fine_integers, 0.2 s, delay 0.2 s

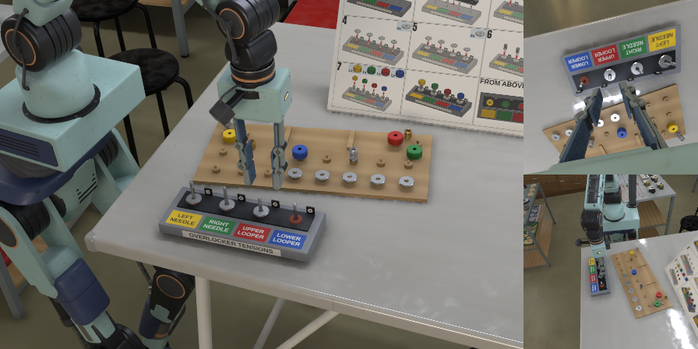R 509 -72 100, 0 0 -100, -99 -15 0, 35. Base. Camera 1003 -885 870, -40 66 -63, 88 46 -8
50901,-7235,9998,-23841,20451,50,3512,0,0,0

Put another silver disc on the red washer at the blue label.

50835,815,8043,-24709,19388,34,3511,-1,-1,0
